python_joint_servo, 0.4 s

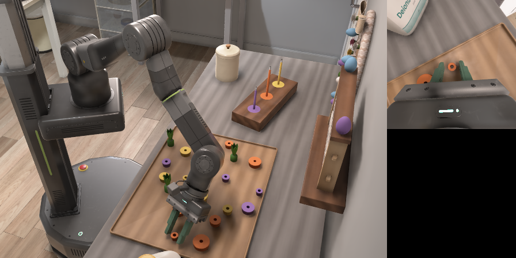R joints 56 69 61 -43 57 -66, 284 -650 24, -46 -33 -82, -59 81 0, 36. Torso joints 412. Base. Camera 229 -1293 934, 13 76 -64, 98 -18 -1
arm.servo_j([0.981, 1.200, 1.056, -0.743, 1.003, -1.159])
arm.gripper.move(0.036)
torso.move(0.412)
base.move(0.000, 0.000, 0.000)

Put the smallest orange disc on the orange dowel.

arm.servo_j([0.982, 1.200, 1.061, -0.754, 0.999, -1.148])
arm.gripper.move(0.001)
